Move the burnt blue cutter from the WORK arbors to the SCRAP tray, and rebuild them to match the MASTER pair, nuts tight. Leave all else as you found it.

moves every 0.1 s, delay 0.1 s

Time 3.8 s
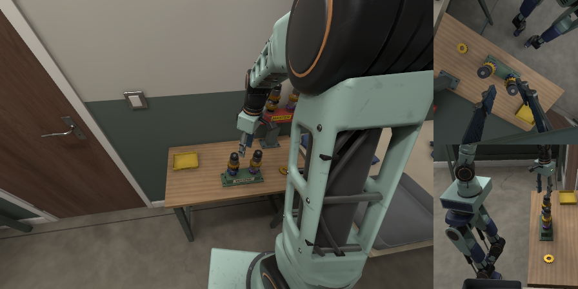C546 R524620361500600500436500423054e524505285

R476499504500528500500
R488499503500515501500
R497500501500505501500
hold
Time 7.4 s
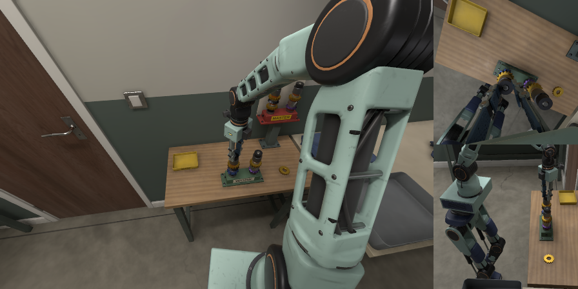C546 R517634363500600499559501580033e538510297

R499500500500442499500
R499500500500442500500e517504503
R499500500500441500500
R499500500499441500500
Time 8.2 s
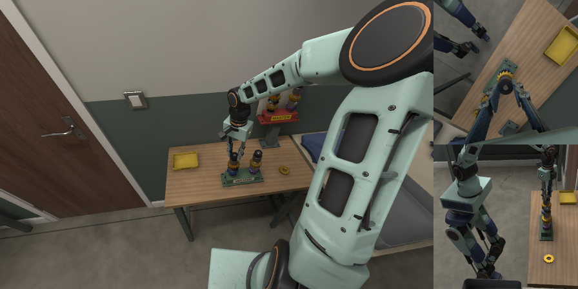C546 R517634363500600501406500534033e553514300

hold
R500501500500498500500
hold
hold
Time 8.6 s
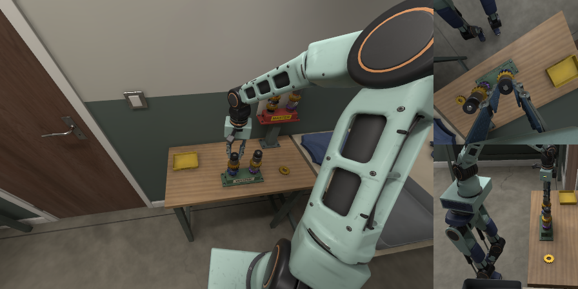C546 R517634363500600501401500514033e554514300

R499501500500525500513
R499500500500549500500
R499500500500559500500
R500499500500559500500
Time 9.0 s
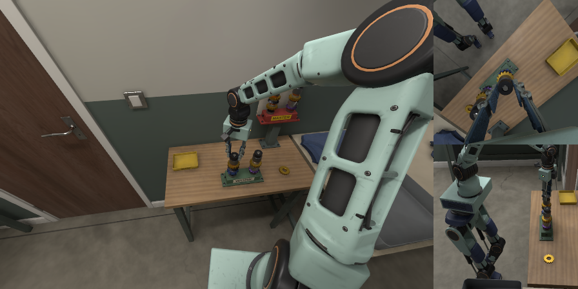C546 R516634363501600500418501557046e549513299

R501499500501558500500
R500500500501559500500
R500500500500559501500
R500500501500558501500
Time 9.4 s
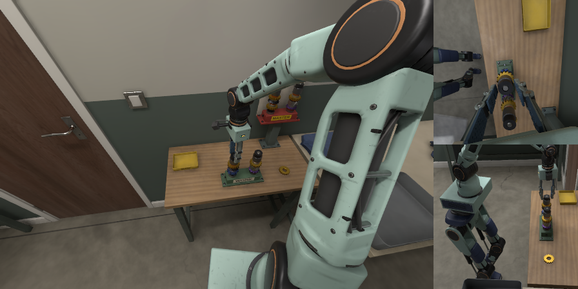C546 R516634363501600500480500598046e543511298

R500500500500559500500
R499500500500559500500
R500499500501559500500
R500500500500559500500
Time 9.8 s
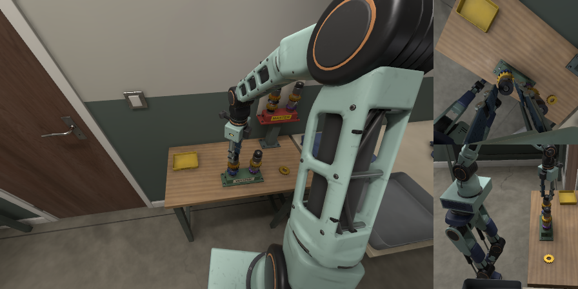C546 R516634363500600499563501578046e538510297

R500500499500558501500
R500500500500559501500
R500500500500558500500
R500500500500558500500
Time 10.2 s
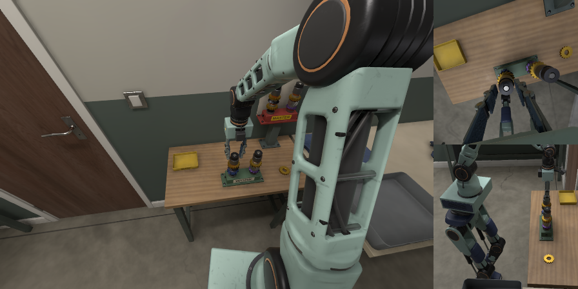C546 R517634363499600499600501501046e533509296

R500500500500558500500
R500500500500558500500
R500500500500559500500
R500500500501559500500
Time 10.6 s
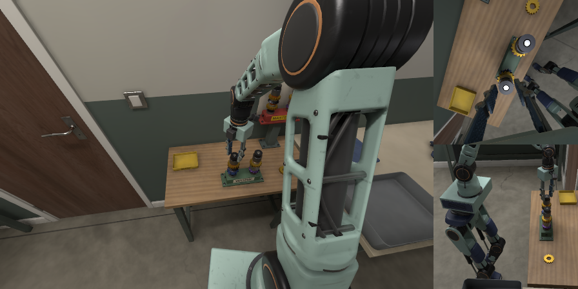C546 R516634363499600500557500418046e526509295

R500500500501558500500
R500500500500558501500
R500500500500558501500
R500500500500558500500
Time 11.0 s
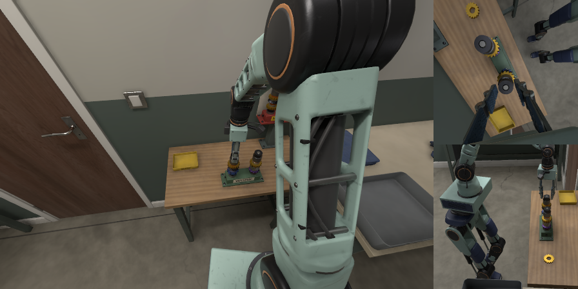C546 R517634363499600500483500401046e522509294

R500500500500558500500
R500500500500551500460
R500500500500510500460
R500500500500466500460
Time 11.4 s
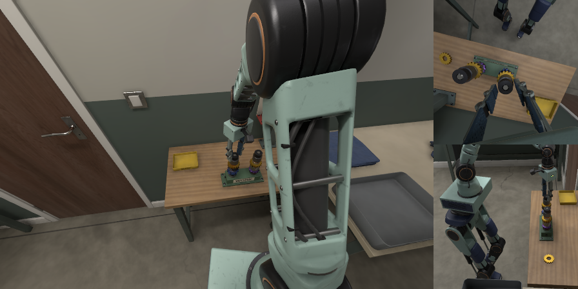C546 R517634363500600501415500448039e517509293

R500500500500445500466
R500500500500442499500
R500500500500441499500
R500500500500441500500
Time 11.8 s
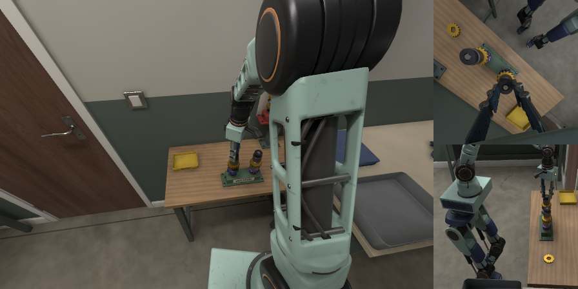C546 R516634363500600500476500403033e522509294

R500500501500441500500
R500500501500441500500e515500503
R500500501500442499500
R500500502500442499500
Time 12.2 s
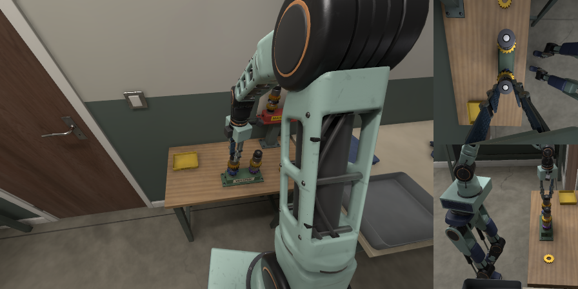C546 R516634363499600500551501414033e527509295

R500500502500441499500
R500500502500441499500
R499500502500441499500
R499500502500441499500
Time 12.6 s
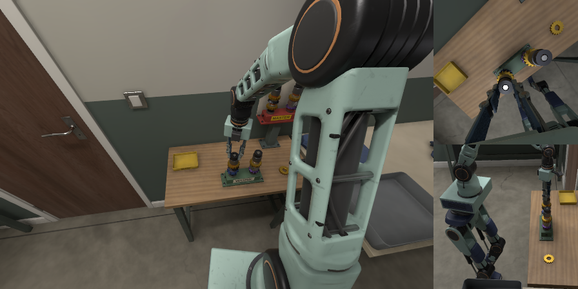C546 R517634363499600500599501484033e532509296

R499500502500441499500
R499500502500441499500
R498500502500441499500
R498500502500440500500
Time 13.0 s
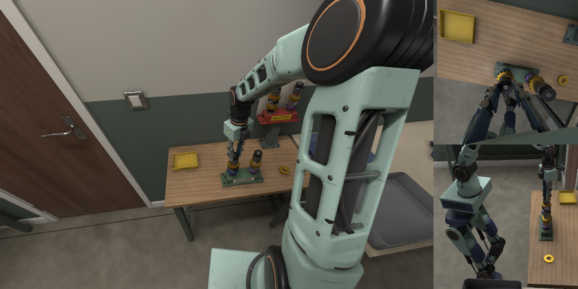C546 R517633363500600499576501565033e536510297

R498500501500441500500
R498500501500442500500e517503503
R498500501500440500500
R498501501500440500500
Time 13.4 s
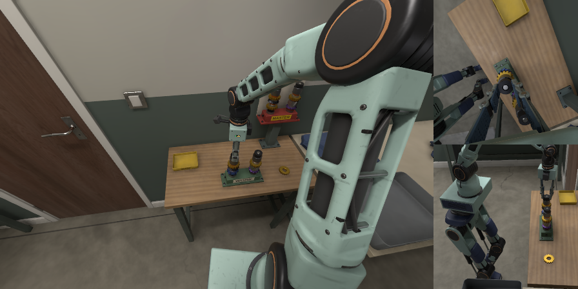C546 R517633363501600500499501600033e542511298

R498501500499441500500
R498501500499442500500
R498501500499441500500
R498501500499445499500
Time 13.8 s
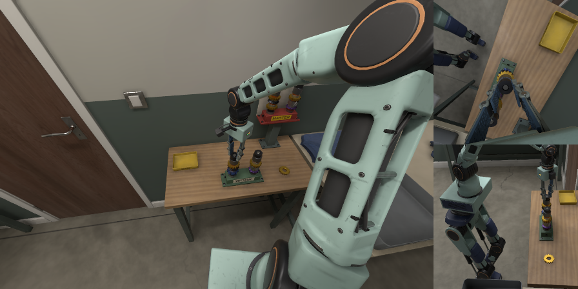C546 R517633363501600501422500562033e549512299

R498501500499465499500
hold
R499501500500498500500
hold
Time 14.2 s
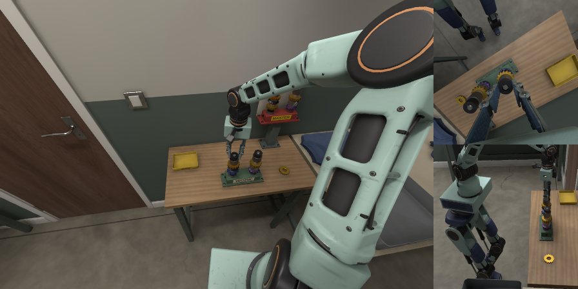C546 R517633364500600501401500514033e554514300

hold
R499501500500525500513
R499501500500549500500
R499500500500558500500
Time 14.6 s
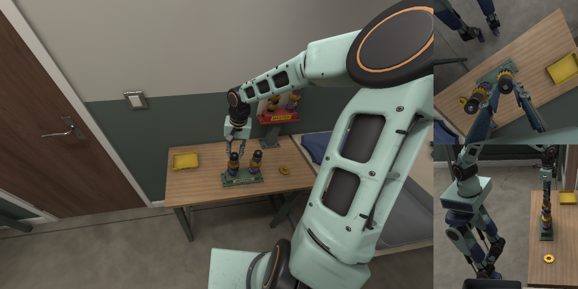C546 R516633363500600501404500528036e553514300

R501499500500559501500
R501499500501558500500
R500500500500559500500
R499500500500559500500
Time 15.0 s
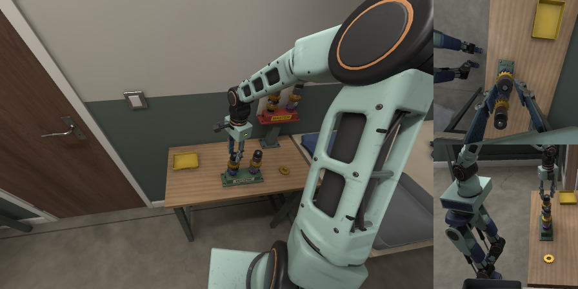C546 R516633363501600500470500595046e543511298

R500500500500558500500
R500500499501559500500
R500500499501559501500
R500500500500558501500
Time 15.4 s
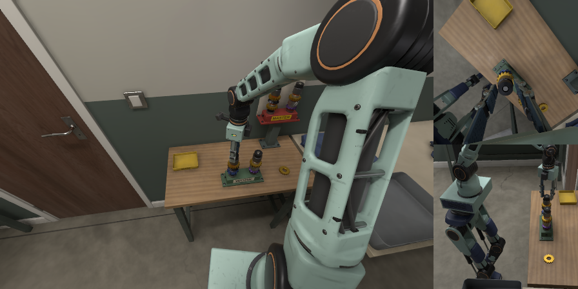C546 R516634363501600499544500590046e539510297

R500500500500559501500
R500500500500558500500
R500499500500559500500
R500499500500559500500
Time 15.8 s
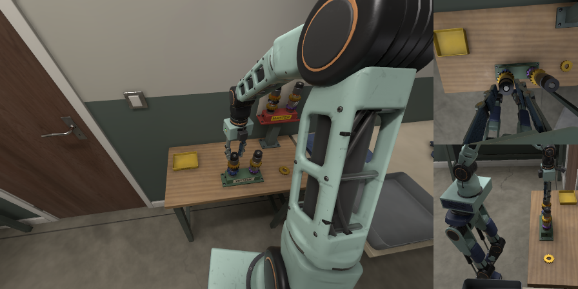C546 R516634363500600499597501524046e534509296

R500500500500558500500
R500500500500559501500
R500500500500560501500
R500500500500559500500
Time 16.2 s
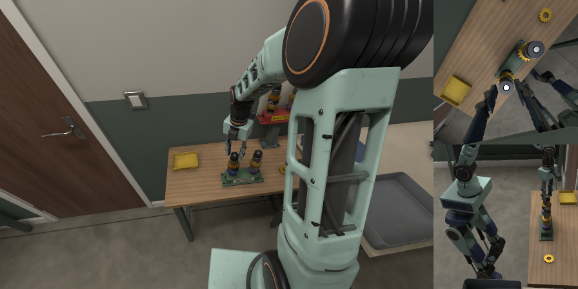C546 R516633363499600500580500440046e529509295

R500500500500559500500
R500500500500559500500
R500500500500558500500
R500501500500558500500
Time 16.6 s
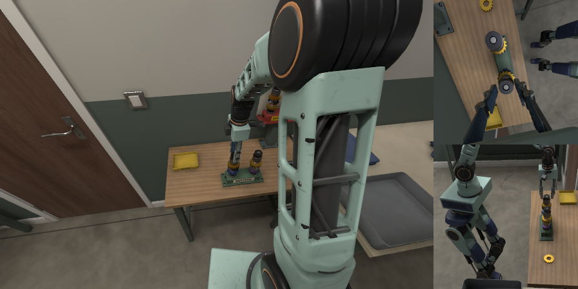C546 R517633363499600500505500400046e524509294

R500501500500559500500
R500500499500560500500
R500499500501551500460
R500500500501510500460
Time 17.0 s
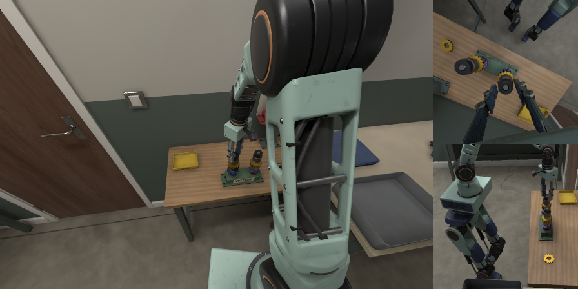C546 R517634363500600500427500432046e518509293

R500500500500466500460
R501500500500445499465
R500500500500441499500
R500500500500440500500
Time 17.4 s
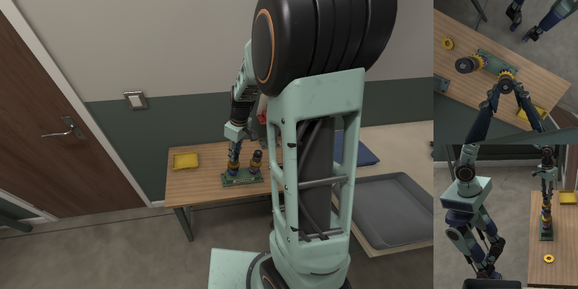C546 R516633363500600501446501416033e520509293

R500500500500441500500
R500500501500441499500
R500500501500442499500
R500500502500441499500
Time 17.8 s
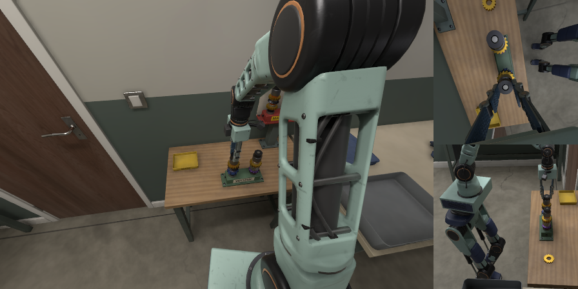C546 R516633363499600500541501409033e526509294

R500500502500441499500e515501504
R500500502500441499500
R500500502500441499500
R500500503500441499500
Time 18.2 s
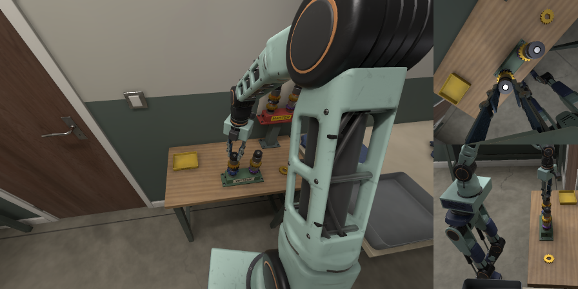C546 R517633363499600500596501473033e532509295

R499500503500441499500
R499500503500442499500
R499500502500442499500
R498500502501441500500
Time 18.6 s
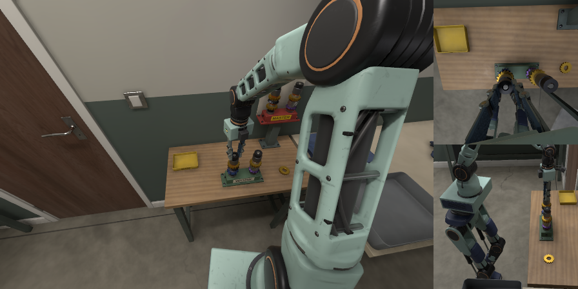C546 R517633363500600499582501557033e537510297

R498500502500441500500
R498500502500441500500
R498500502500441500500
R498501501500441500500
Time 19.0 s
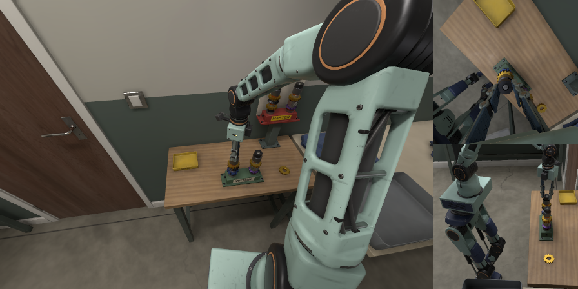C546 R517633363501600499509501600033e542511298

R498501501500441500500
R498501501500441500500
R498501500500440500500
R498501500499442500500
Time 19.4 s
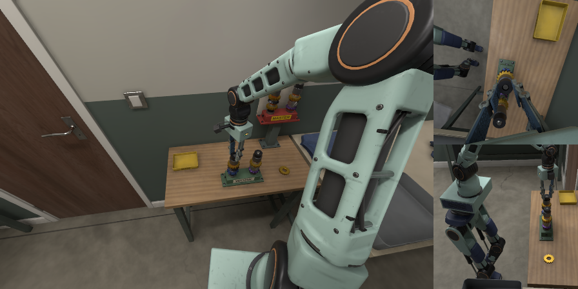C546 R517633363501600500429500570033e549512299

R498501500499445500500
R499501500500465500500
R499501500500487500500
hold
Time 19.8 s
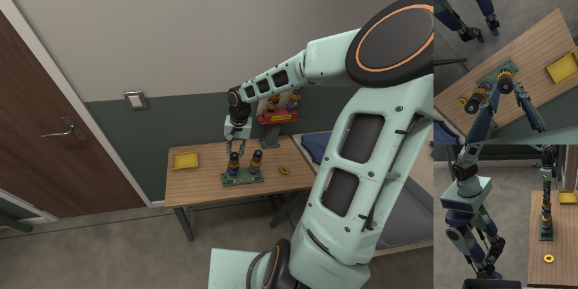C546 R517633364500600501401500516033e553514299

hold
R499501500500524500513
R499501500500549500500
R499501500500559500500
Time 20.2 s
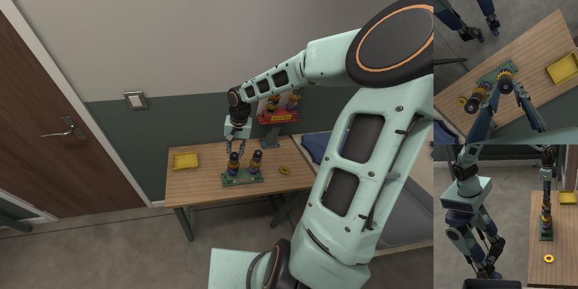C546 R516633364500600501404500527034e552513299

R500499500500558500500
R500499500500559500500
R500500500500559500500
R500500500501559500500
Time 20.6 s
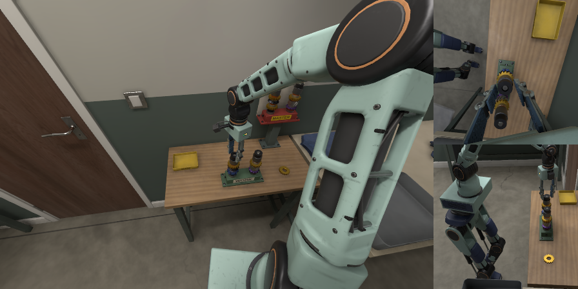C546 R516633364501600500459501591046e545511298

R500500500501558500500
R500500499500558501500
R500500500500559501500
R500500500500559500500
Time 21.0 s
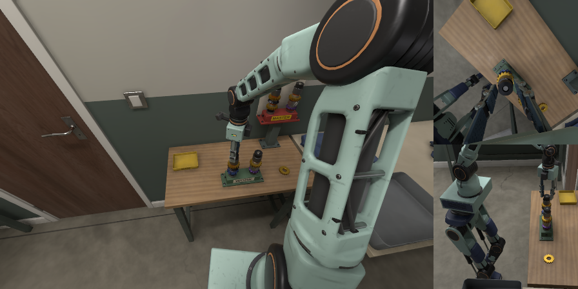C546 R516633363500600499544500590046e539510297

R500500500500558500500
R500500500500558500500
R500499500500558500500
R500499500501559500500
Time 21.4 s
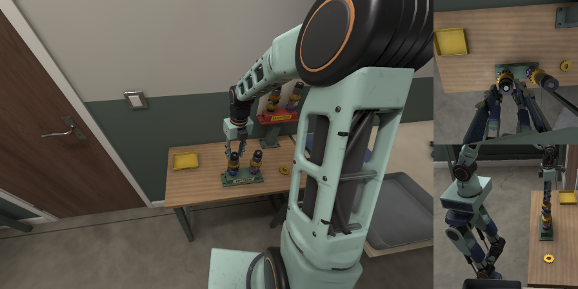C546 R516633363500600499597500524046e533509296

R500500500501559500500
R500500499500558501500
R500500500500558501500
R500500500500559500500
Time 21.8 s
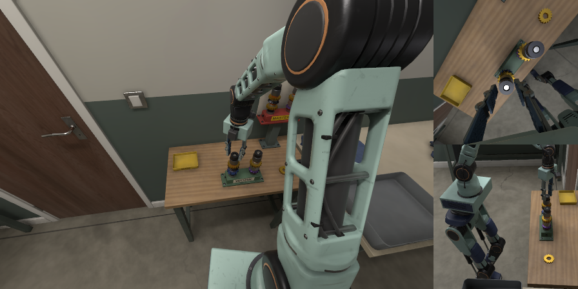C546 R516633363499600500580500441046e528509295

R500500500500559500500
R500500500500559501500
R500500500500559501500
R500500500500559500500
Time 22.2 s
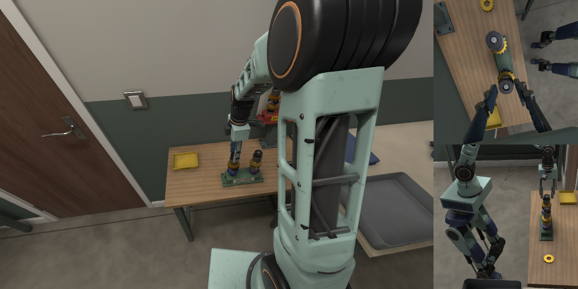C546 R517633363499600500506500400046e524509294

R500501500500559500500e491501498
R500500500500559500500
R501500500500551500460
R500500500500510500460
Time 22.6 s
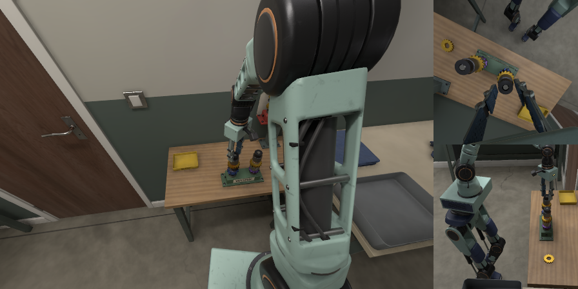C546 R517633363500600500427500432046e519509293

R500500500500466500460
R500499500500445500465
R500499500500441499500
R500500500500441499500
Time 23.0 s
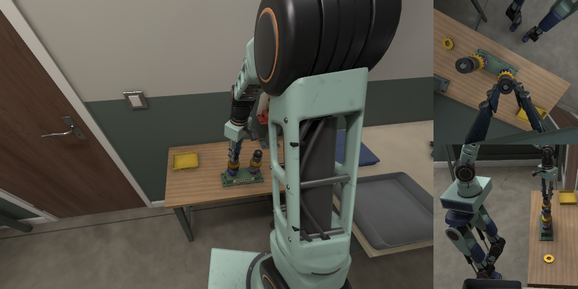C546 R517633363499600500446500416033e521509293

R500500501500442500500
R500500501500440500500
R500500501500440500500
R500500501500441500500
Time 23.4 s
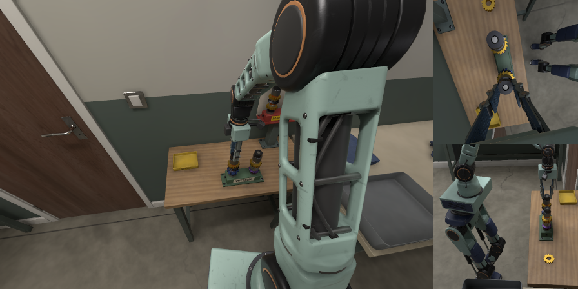C546 R516633363499600500541500409033e527509295

R500500502500442499500
R500500502500442499500
R500500502500441500500
R499500502500441500500
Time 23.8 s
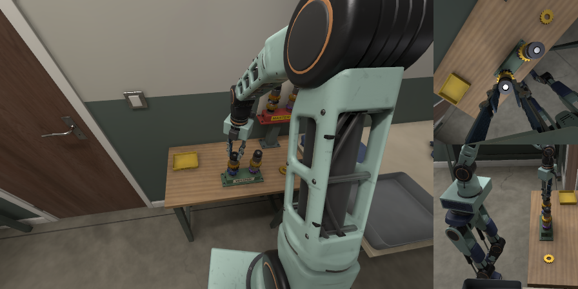C546 R517633363499600499593500463033e530509295

R499500502500440499500
R499500502500442499500
R499500502500441500500
R499500502501442500500
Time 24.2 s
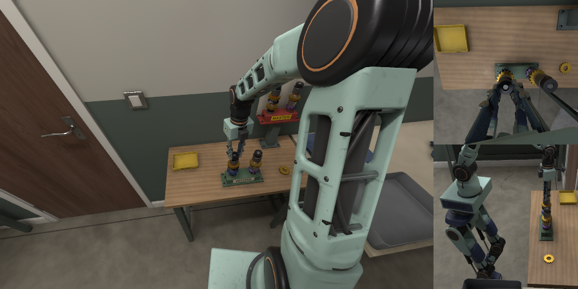C546 R517633363500600499588501548033e535509296

R498500502501441500500e515502503
R498500502500440500500
R498500501500440500500
R498500501500441500500
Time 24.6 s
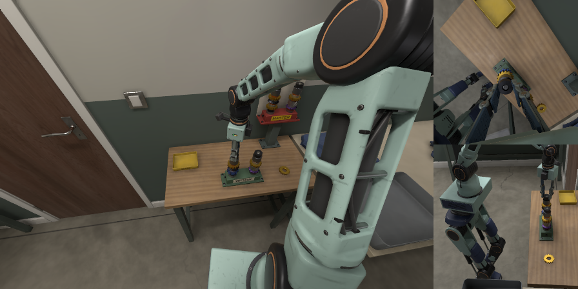C546 R517633363501600499509501600033e542510298

R498500501500441500500
R498500501500441500500
R498500501500441500500
R498501500500442500500
